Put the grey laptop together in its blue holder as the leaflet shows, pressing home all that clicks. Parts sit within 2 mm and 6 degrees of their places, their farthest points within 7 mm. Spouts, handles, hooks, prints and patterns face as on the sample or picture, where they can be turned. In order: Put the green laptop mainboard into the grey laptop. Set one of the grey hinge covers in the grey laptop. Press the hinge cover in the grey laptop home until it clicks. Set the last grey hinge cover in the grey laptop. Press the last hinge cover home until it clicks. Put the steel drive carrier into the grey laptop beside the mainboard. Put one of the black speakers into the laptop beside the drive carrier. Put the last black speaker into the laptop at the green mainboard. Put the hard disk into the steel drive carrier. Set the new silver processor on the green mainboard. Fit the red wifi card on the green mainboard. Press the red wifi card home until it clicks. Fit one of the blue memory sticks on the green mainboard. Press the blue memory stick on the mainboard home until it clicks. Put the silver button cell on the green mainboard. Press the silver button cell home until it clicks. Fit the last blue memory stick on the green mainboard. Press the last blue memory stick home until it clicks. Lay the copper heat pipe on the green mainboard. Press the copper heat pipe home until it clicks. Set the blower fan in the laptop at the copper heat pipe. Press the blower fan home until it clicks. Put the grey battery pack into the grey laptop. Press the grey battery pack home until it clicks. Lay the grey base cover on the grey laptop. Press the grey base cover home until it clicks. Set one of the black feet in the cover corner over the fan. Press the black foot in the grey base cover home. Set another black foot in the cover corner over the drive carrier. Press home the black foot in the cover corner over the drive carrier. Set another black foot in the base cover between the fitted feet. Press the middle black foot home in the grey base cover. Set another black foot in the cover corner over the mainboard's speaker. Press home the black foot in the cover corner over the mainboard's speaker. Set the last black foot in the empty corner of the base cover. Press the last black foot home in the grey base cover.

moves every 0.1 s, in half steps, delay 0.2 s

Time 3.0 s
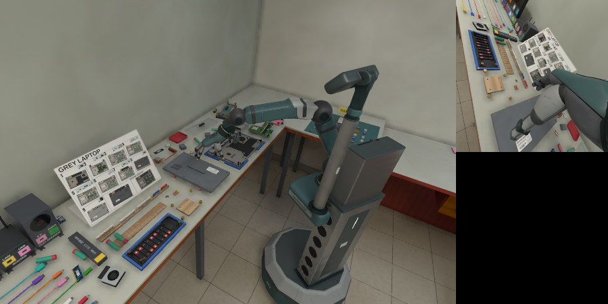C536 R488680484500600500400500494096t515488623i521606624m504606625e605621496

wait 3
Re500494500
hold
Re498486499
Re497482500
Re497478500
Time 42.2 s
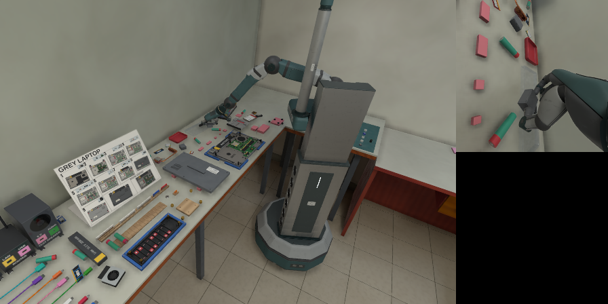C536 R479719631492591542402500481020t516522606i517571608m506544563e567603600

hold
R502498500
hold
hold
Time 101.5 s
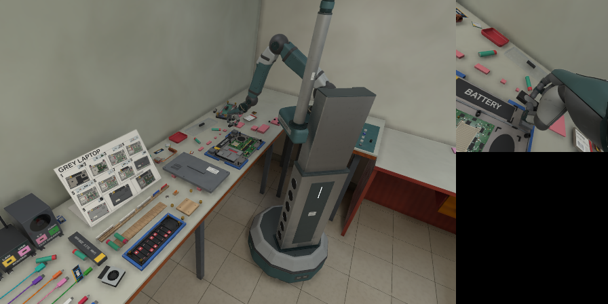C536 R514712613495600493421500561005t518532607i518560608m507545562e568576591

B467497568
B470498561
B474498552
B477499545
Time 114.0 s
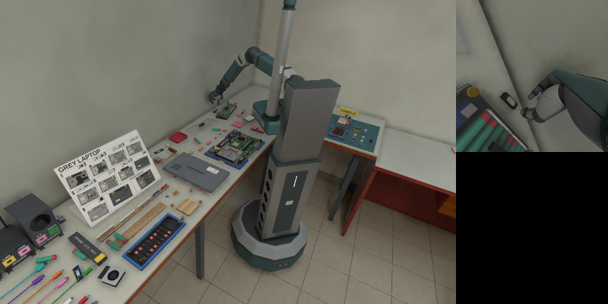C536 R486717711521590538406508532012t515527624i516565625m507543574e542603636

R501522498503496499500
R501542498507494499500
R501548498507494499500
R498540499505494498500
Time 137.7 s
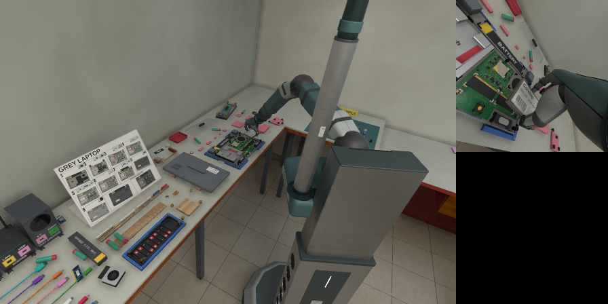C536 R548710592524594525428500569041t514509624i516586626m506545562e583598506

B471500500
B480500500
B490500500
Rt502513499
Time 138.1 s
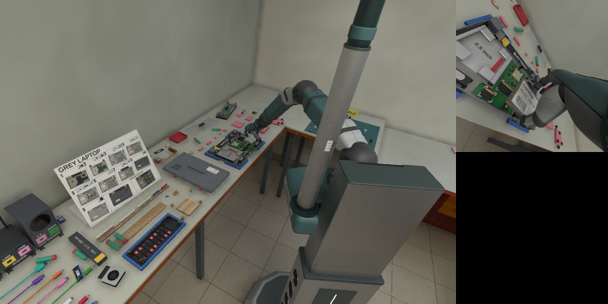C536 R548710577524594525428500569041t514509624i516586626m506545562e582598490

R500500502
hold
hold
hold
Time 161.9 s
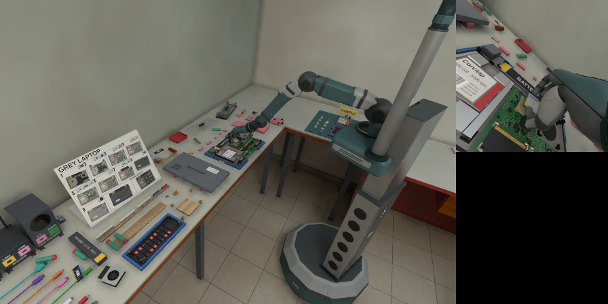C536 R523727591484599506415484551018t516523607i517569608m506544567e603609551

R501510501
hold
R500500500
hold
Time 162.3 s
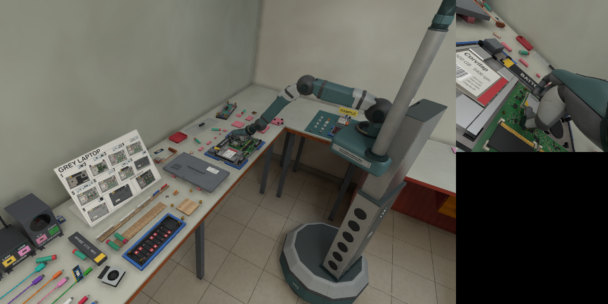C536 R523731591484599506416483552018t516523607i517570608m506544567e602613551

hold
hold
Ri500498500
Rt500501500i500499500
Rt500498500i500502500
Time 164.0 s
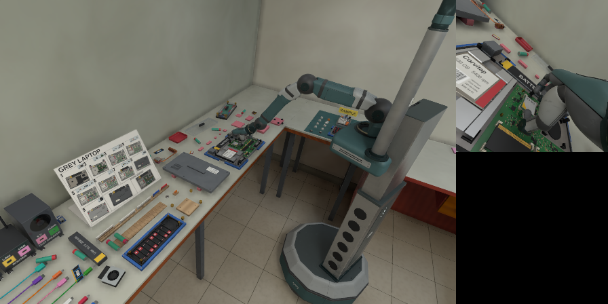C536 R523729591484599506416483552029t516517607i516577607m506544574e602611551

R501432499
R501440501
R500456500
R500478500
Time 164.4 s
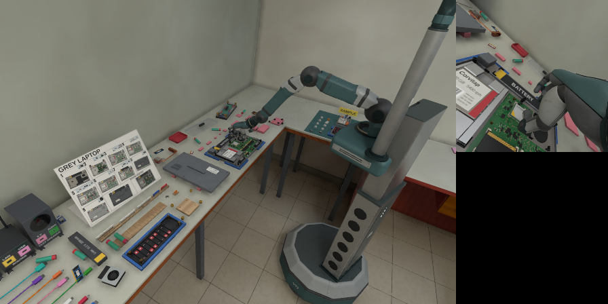C536 R523717591484598506416483552029t516516607i516578608m506544574e604601550

hold
hold
hold
B503500503
B513500512
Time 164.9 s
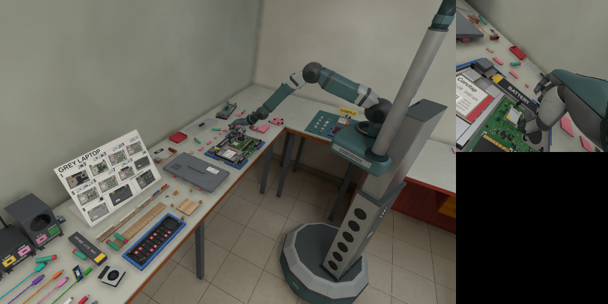C536 R523713591484599506416483552029t516516607i516578608m506544574e605597549

B527501526
R496504501 B540501538
B551502546
B558503553
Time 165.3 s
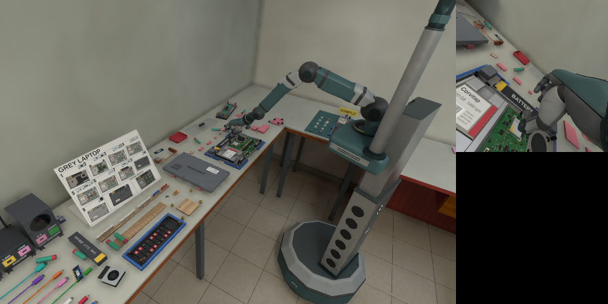C536 R513712587483598505413483547029t516516607i516578608m506544574e600597550

R499500498 B562503559
B562503558
B558503555
B551502550
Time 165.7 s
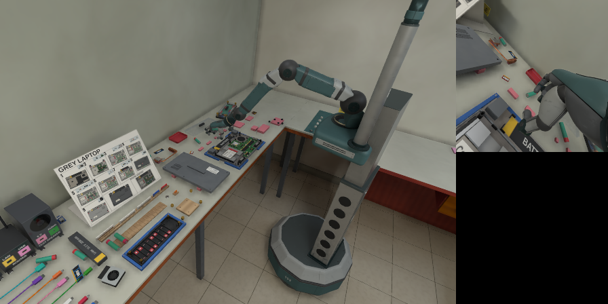C536 R484713577483599502407483532029t516516607i516578608m506544574e577597554

R502498499 B541502540
B529501528
B516501514
R503496503
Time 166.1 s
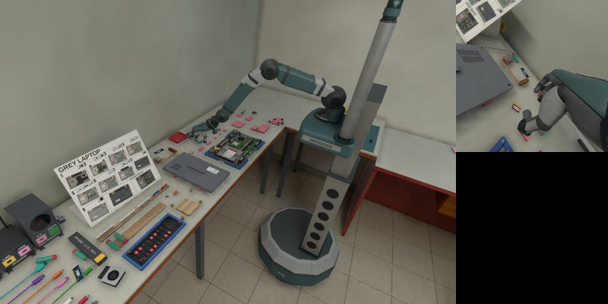C536 R461713563483599499403484519029t516516607i516578608m506544574e555597554

hold
hold
hold
hold
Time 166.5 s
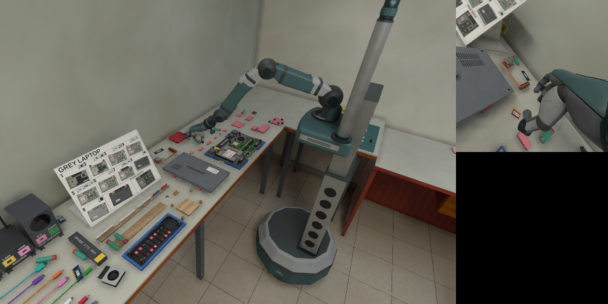C536 R460712564483599500403483518029t516516607i516578608m506544574e551597554

hold
hold
hold
hold
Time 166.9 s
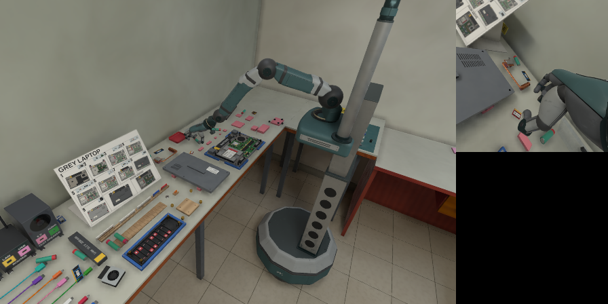C536 R460713563483599500403483518029t516516607i516578608m506544574e551597554

R499500503t500501500i500499500 B500500500
R493502511500500494500t500505500i500495500
R486506520501500485500
R481520529500500478500t501505500i501495500
R480536531500500477500i501495500
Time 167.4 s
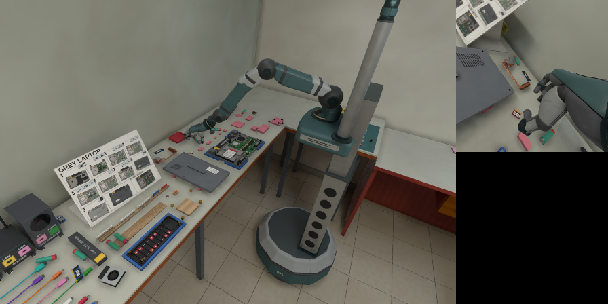C536 R459713564485599500403485518027t516518607i516577608m506544574e551597554

R485542523501500485500
R492536512500500494500i500498500
R500520504t500501500
R501506502t500499500i500499500
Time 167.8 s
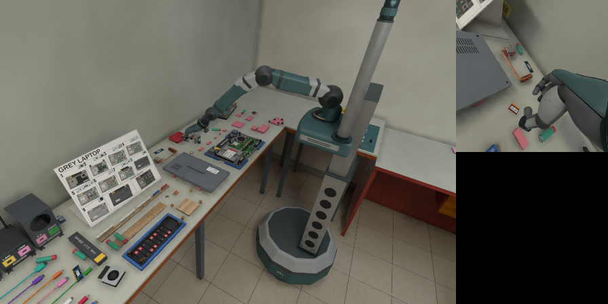C536 R456719569499600500402499518019t517523607i517570608m506544574e549607557

Rt500501499i501497499m500500499
Rt500501500i500501500m500500501
R500502500i500501500
R500520496m500500501
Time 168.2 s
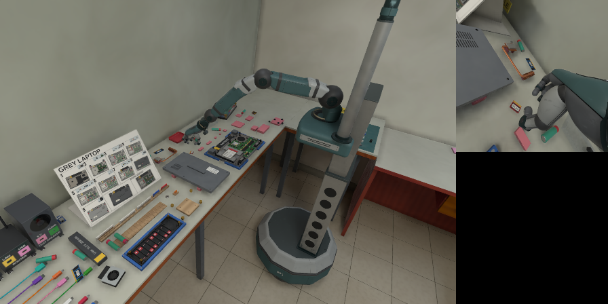C536 R456722570500600500402500518017t517523606i518568607m506544574e549610557

R499540492500498500500
R498550490
R499548492
R500538496
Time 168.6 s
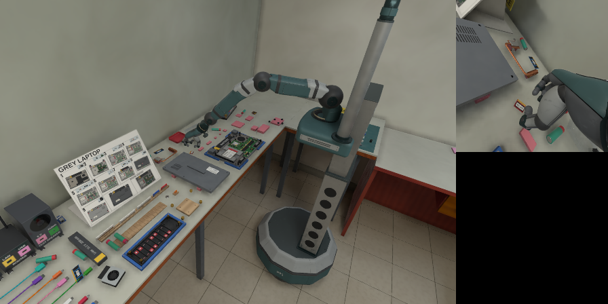C536 R455728569500600500402500517017t517524607i517569607m506544575e548614557

R501530497
R499524498
R499522498
hold
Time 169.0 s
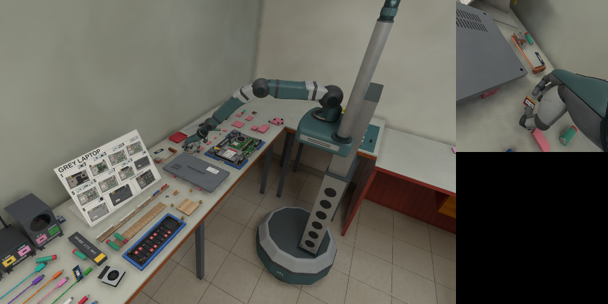C536 R455736567500600499401500517017t517524607i517569607m506544575e548621556

R500504500
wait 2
Rt501505500i500496501
hold
Ri500496501
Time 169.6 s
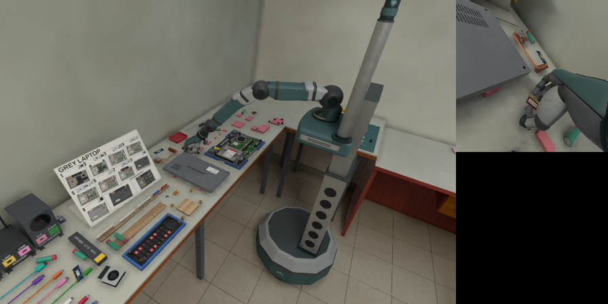C536 R455737567500600499401500517017t517524606i517569607m506544575e548624556

Ri500495500
hold
Rt499497500i500495500
Ri500496500
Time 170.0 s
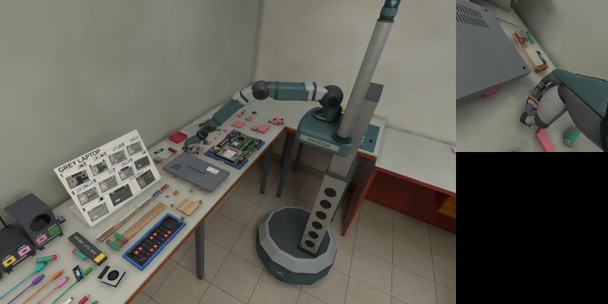C536 R455737567499600499401500517010t518529606i518565607m506543575e548624556

Ri500496500
Ri501496500
Ri500496501
Rt500501500i500499500
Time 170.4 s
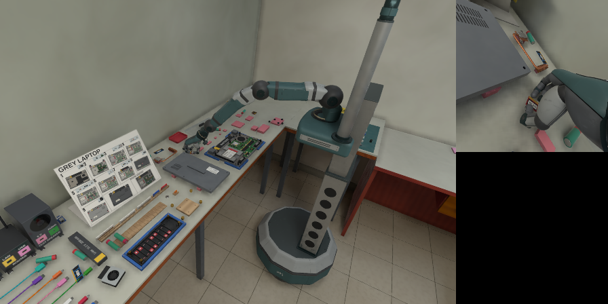C536 R455737567499600499401500517010t517527606i518560607m506543575e548624556

Rt500504499i500499499m500500498
Rm500500497
Rt501504499i501497499m500500497
Rm500500497
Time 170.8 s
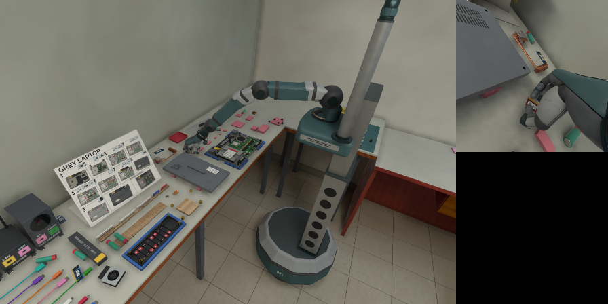C536 R455737567499600499401500517009t517527606i518559607m506544574e548624556

Rt500504498i501494498m500500497
hold
R501502502i501493497m500500497
R501496502
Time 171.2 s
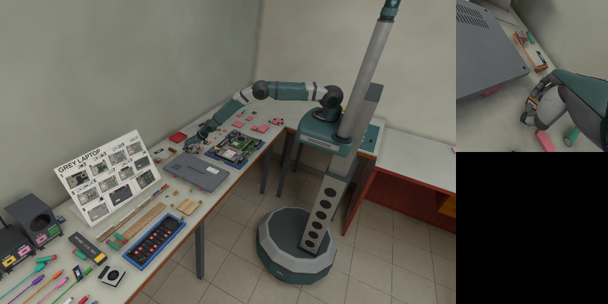C536 R455737567499600499401500517008t518529607i519561608m506544570e548624556

R501486502m500500497
R500474500
R502458499m500500497
R500438500
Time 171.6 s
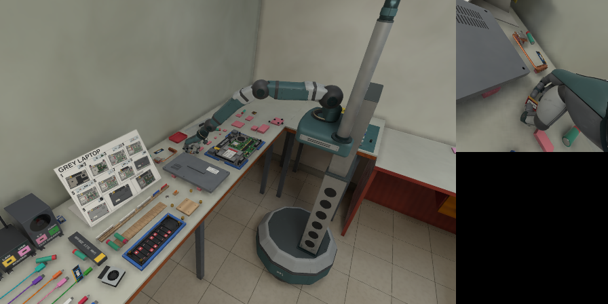C536 R455736567500600499401500517008t518529607i519561608m506544567e548623556

R500426500
R500422500m500501498
R500430500
R500446500
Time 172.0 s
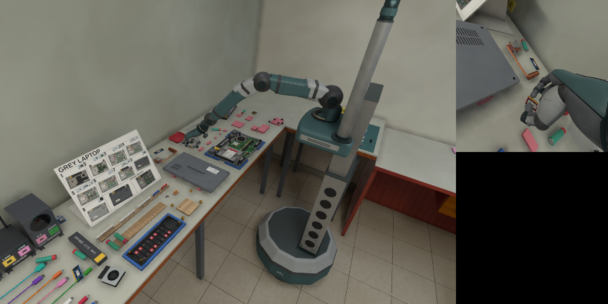C536 R455724567499600499401500517008t518529607i519561608m506544564e548612556

R500468500
R500488500
hold
hold
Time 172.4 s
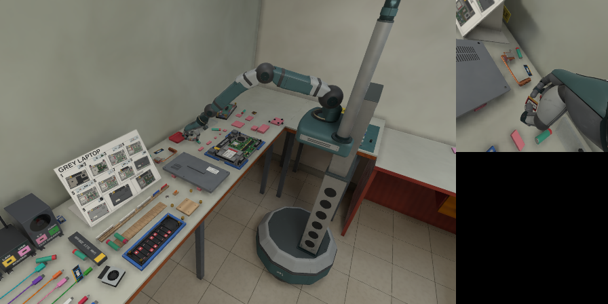C536 R455713567500600499401500517008t518529607i519561608m506545563e550602556

hold
B497500499
B490500495
B479500490
B467500485
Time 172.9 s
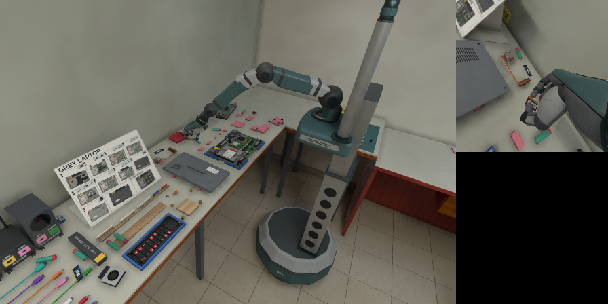C536 R455712567500600499401500517008t518529607i519561608m506545563e551602556

B456501482
B448501477
R503498501 B441501474
B436501472
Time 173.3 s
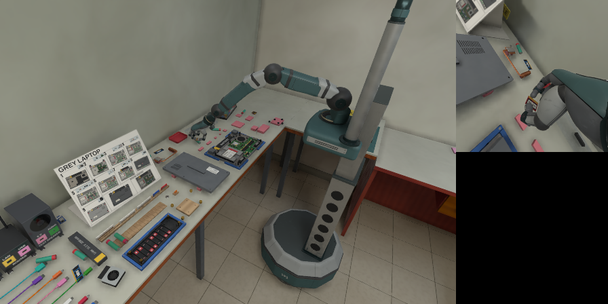C536 R468712568500600499402500521008t518529607i519561608m506545563e562602553

R501498502 B433502470
B432502469
R501500502 B433502470
B436502472
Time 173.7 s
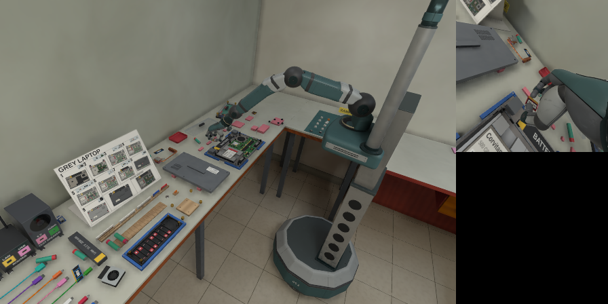C536 R493712568500600499404500529008t518529607i519561608m506545563e586602545

B442501474
B448501477
B457501480
R498502501 B466501484
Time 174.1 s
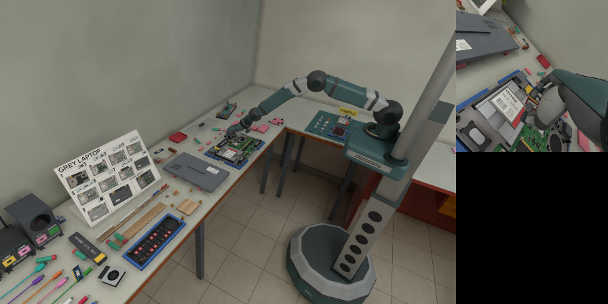C536 R520712566500600500407500537008t518529607i519561608m506545563e610602534

R497502499 B477500490
B489500496
hold
hold
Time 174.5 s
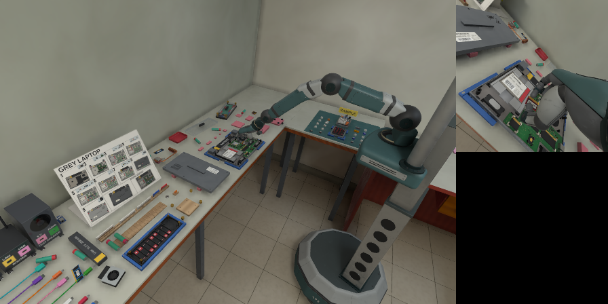C536 R534712563499600500409500542008t518529607i519561608m506545563e623602528

hold
hold
hold
hold
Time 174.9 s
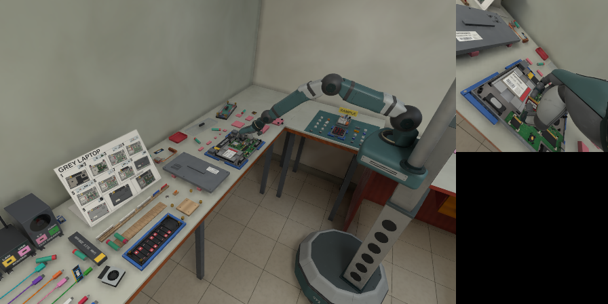C536 R534712563500600499409500542008t518529607i519561608m506545563e623602527

R514506505497506502500
R527514510494514505500
R531540512492516506500
R527564510495514506500t498503498i501492496
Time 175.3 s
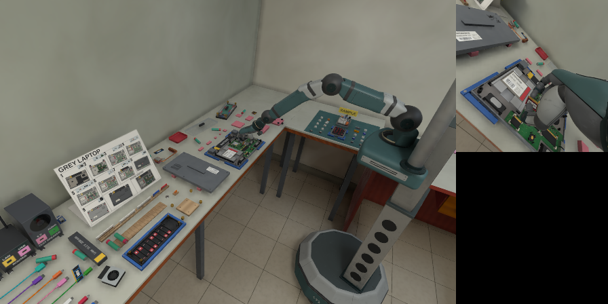C536 R535713564499600499410500543008t518529607i519561608m506545563e623602528

R516566506496508505500
R507546503498504501500
R503522500
R501508502
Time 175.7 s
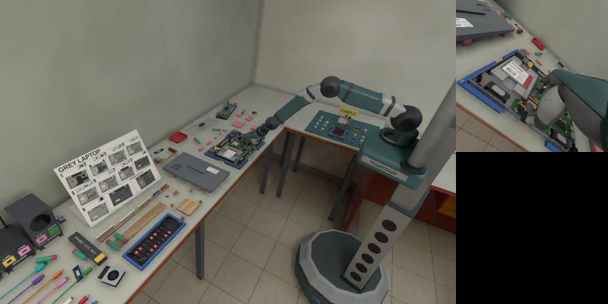C536 R540724565495600495415498552008t517529607i518561608m506545563e623607530

hold
hold
R502512499
R502526499
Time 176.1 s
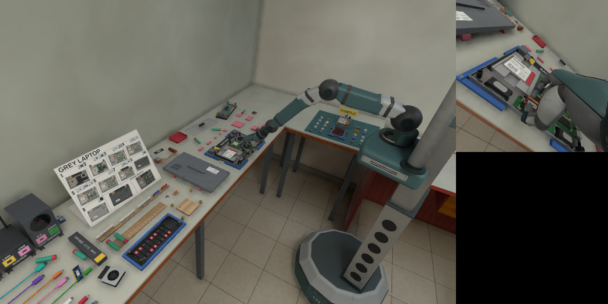C536 R540727566495600495415499552008t517529607i518561608m506545563e623609531

R502528499
R500518500
R500508500
hold
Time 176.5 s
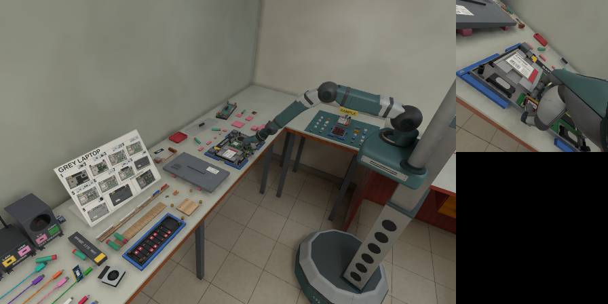C536 R541731565495600494415499552008t517529607i518561608m506545563e622613531

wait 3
R500502500
hold
hold
Rt500502499i501496498
